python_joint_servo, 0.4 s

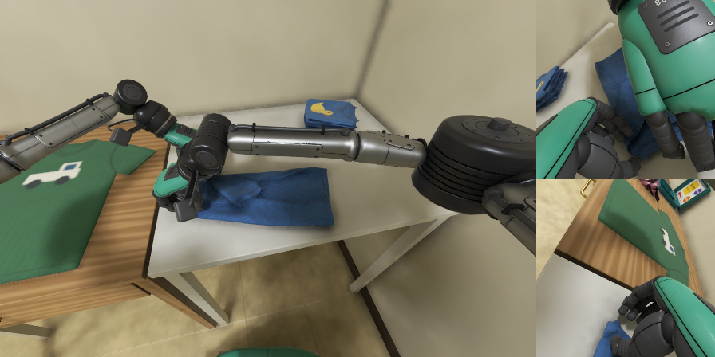R joints 96 10 -91 95 75 -53 -1, 444 179 31, 13 -3 -99, 9 100 -2, 28, tips 15 25 124, 21 69 126, 4 69 125, -13 69 122, -28 71 109. L joints 81 48 -68 83 109 -76 -59, 548 163 30, -6 -2 -100, -3 100 -2, 28, tips 15 -25 124, 21 -69 125, 4 -68 125, -13 -69 121, -27 -71 109. Torso joints 168. Base. Head 0 34. Camera 185 0 408, 68 0 -74, 0 -100 0
right.servo_j([1.668, 0.178, -1.581, 1.651, 1.317, -0.920, -0.009])
right.gripper.move(0.028)
right.move_thumb(0.015, 0.025, 0.124)
right.move_index(0.021, 0.069, 0.126)
right.move_middle(0.004, 0.069, 0.125)
right.move_ring(-0.013, 0.069, 0.122)
right.move_little(-0.028, 0.071, 0.109)
left.servo_j([1.415, 0.841, -1.182, 1.451, 1.907, -1.322, -1.029])
left.gripper.move(0.028)
left.move_thumb(0.015, -0.025, 0.124)
left.move_index(0.021, -0.069, 0.125)
left.move_middle(0.004, -0.068, 0.125)
left.move_ring(-0.013, -0.069, 0.121)
left.move_little(-0.027, -0.071, 0.109)
torso.move(0.168)
base.move(0.000, 0.000, 0.000)
head.move(-0.001, 0.601)

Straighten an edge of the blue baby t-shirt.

right.servo_j([1.630, 0.203, -1.568, 1.678, 1.265, -0.836, 0.014])
right.move_index(0.021, 0.069, 0.125)
right.move_little(-0.028, 0.071, 0.110)
left.servo_j([1.461, 0.832, -1.213, 1.457, 1.837, -1.374, -0.983])
left.move_index(0.021, -0.069, 0.126)
left.move_middle(0.004, -0.069, 0.125)
left.move_little(-0.027, -0.070, 0.109)
